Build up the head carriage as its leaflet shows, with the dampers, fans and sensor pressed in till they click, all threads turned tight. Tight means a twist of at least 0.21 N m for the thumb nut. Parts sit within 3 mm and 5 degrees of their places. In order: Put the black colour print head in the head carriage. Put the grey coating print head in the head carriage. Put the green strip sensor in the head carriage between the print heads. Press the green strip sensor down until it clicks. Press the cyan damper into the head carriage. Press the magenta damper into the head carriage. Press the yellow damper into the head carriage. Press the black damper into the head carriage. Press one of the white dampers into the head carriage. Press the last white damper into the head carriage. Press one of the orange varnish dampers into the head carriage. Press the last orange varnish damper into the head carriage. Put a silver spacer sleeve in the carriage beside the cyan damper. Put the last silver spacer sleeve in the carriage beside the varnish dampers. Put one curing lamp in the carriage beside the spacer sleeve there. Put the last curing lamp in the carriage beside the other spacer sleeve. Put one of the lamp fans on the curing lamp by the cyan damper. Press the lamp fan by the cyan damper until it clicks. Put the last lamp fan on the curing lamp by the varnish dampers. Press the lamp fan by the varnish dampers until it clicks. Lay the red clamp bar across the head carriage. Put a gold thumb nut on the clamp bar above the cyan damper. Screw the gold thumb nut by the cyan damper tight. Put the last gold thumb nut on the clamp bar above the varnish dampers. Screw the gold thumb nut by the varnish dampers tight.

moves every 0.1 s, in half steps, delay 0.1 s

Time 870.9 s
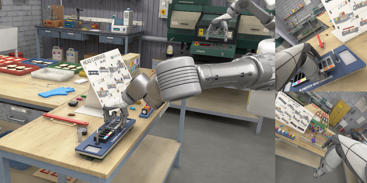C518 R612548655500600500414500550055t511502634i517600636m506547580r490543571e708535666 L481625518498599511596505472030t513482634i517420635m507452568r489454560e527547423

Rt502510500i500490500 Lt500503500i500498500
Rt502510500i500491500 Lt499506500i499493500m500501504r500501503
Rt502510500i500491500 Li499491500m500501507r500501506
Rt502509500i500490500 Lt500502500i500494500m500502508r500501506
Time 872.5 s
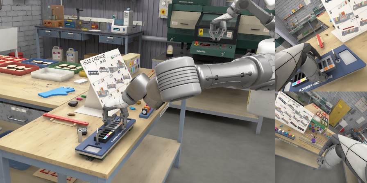C518 R612548655500600500414500550012t515530633i517571635m507547580r490543571e708535666 L481625518498599512596505472038t513486634i516412636m507453580r489457571e527547423

L502470496
L505454484
L510440466
L517428445496500500500
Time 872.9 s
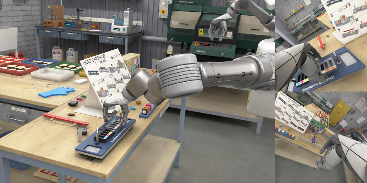C518 R612548655500600500414500550017t515527634i517573635m507547580r490543571e708535666 L481618516498599512596505472037t513486634i516412636m507453580r489457571e531542419

L522424427494500500500
L524422417494500498500
L525424413494500498500
L525426411492500498500
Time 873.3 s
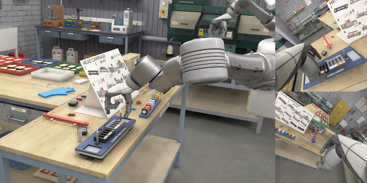C518 R612548655500600500414500550017t515527634i517573635m507547580r490543571e708535666 L485602501499600508596504472037t513486634i516412636m507453580r489457571e546528408

L527428409492500498500
L527430407492500498500
L527434405492500500500e598468463
L525442411494500500500
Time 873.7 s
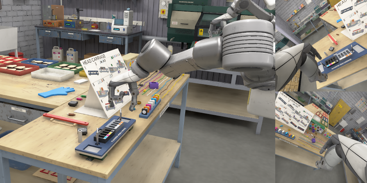C518 R612548655500600500414500550017t515527634i517573635m507547580r490543571e708535666 L490588482499600503596502472037t513486634i516412636m507453580r489457571e567519399

L522454421496500498500
L517476439496500498500
L510492458
L505500478
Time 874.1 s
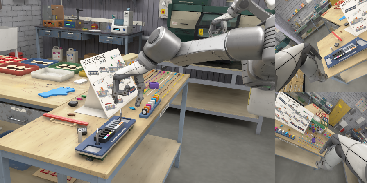C518 R612548655500600500414500550017t515527634i517573635m507547580r490543571e708535666 L495580467500600500596501471037t513486634i516412636m507453580r489457571e581516395

hold
L502500500
hold
hold
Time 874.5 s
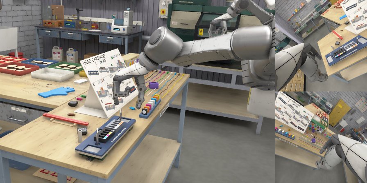C518 R612548655500600500414500550017t515527634i517573635m507547580r490543571e708535666 L495580465500600500596500471037t513486634i516412636m507453580r489457571e581516395

hold
R504498498
hold
R504498498
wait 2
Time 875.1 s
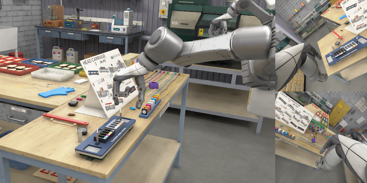C518 R612548655500600500414500550017t515527634i517573635m507547580r490543571e708535666 L495581465500600500596500471037t513486634i516412636m507453580r489457571e581516395

hold
B503501502
B514503509
B528506519
B541509527
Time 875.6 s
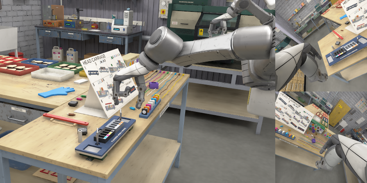C518 R608547655499600500413499549017t515527634i517573635m507547580r490543571e699535669 L494580463499600500596501473037t513486634i516412636m507453580r489457571e579516395

B550512533
B555513536
B554513536
B548512532
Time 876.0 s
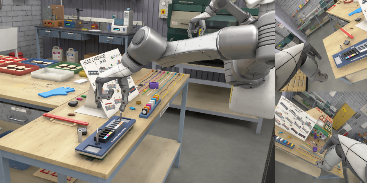C518 R572548656500600500409500540017t515527634i517573635m507547580r490543571e662535679 L477581455500600500598500483037t513486634i516412636m507453580r489457571e571516394

B538509525
B524506516
B510502507
hold
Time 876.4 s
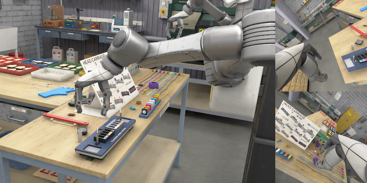C518 R549548655501600500406501534017t515527634i517573635m507547580r490543571e643536683 L468581447500600500599500489037t513486634i516412636m507453580r489457571e567516394

hold
R502500502
hold
hold
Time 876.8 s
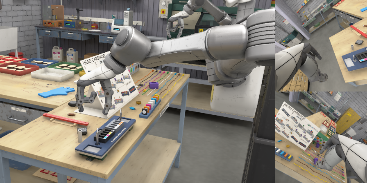C518 R551548655500600500406500534017t515527634i517573635m507547580r490543571e643535683 L469580448500600500599500489037t513486634i516412636m507453580r489457571e566516394

hold
hold
hold
hold
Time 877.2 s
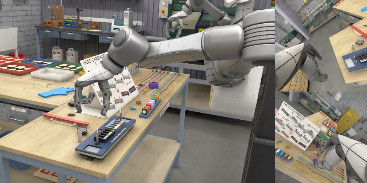C518 R551548655500600500406500534017t515527634i517573635m507547580r490543571e643535683 L469580447500600500599500489037t513486634i516412636m507453580r489457571e566516394

hold
R500498496498500500500
R499498484490498501500
R492496462478498505500
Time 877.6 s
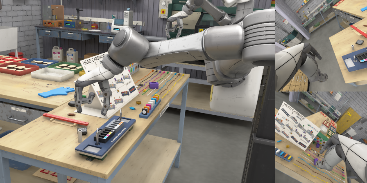C518 R550548654500600499406501534017t515527634i517573635m507547580r490543571e643535683 L468581448500600500599500489037t513486634i516412636m507453580r489457571e566516394

R485492435460498508500
R483482413441498509500
R479464397425498508500
R480440391410502505500e486510505
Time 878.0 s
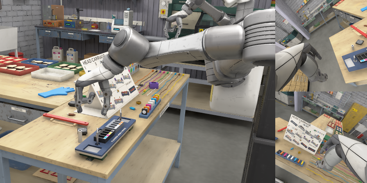C518 R546545638495594467405506532017t515527634i517573635m507547580r490543571e642535683 L469581448500600500599500489037t513486634i516412636m507453580r489457571e566516394

R478414393394508500500e484514507
R473390410382514494500e482516507
R465368438375520485500e482514507
R457360476371524475500e482514507
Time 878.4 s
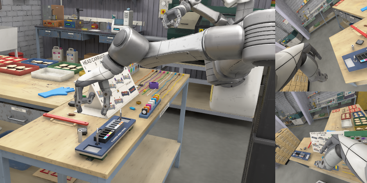C518 R540524616491546412408530525017t515527634i517573635m507547580r490543571e639535684 L469581448500600500599500489037t513486634i516412636m507453580r489457571e566516394

R447362513371526469500e484516507
R437378549378526465500e484516507
R430402574386526462500e484514507
R429430588396524460500e486510505
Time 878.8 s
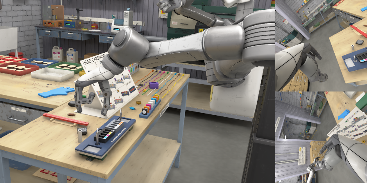C518 R528494620475467409421562499017t515527634i517573635m507547580r490543571e636537685 L469581448500600500599500489037t513486634i516412636m507453580r489457571e566516394

R435456589410522463500e490508503
R446478577429518470500e492508504
R461490560449514477500e494508504
R478496537469510486500e496504502
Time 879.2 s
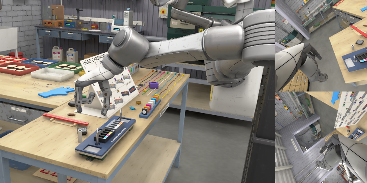C518 R514484638453432445435570469017t515527634i517573635m507547580r490543571e634538686 L469580448500600500599500489037t513486634i516412636m507453580r489457571e567516394

R493500516e500500500
R500500502496502498500
R502498498498500500500
hold
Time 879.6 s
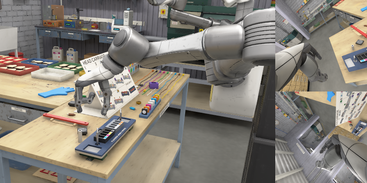C518 R512484642448429453438569464017t515527634i517573635m507547580r490543571e634538686 L469580448500600500599500489037t513486634i516412636m507453580r489457571e567516394

hold
R500500506494502498500
R493498520482504491500
R480500539463504480500
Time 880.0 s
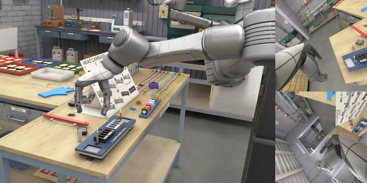C518 R511484643447428456438569462017t515527634i517573635m507547580r490543571e634538686 L469581448500600500599500489037t513486634i516412636m507453580r489457571e566516394

R465504562440506469500
R453516586418510460500
R444538603401512449500
R442566613383514442500
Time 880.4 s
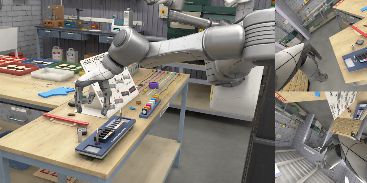C518 R502487660428431494451557434017t515527634i517573635m507547580r490543571e632537686 L469581448500600500599500489037t513486634i516412636m507453580r489457571e566516394

R446594617369518437500
R454624610359522434500
R469646594353528434500
R486662571353532434500e488496501
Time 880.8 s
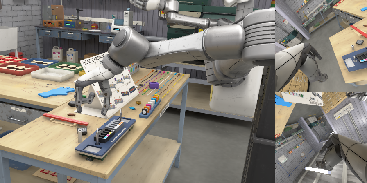C518 R490511686412491546454498411017t515527634i517573635m507547580r490543571e630536686 L469581448500600500599500489037t513486634i516412636m507453580r489457571e567516394

R502672546359536434500e488490499
R515704521386538428500e480500503
R530732498424530418500e468510506
R545728482460512418500e462516508
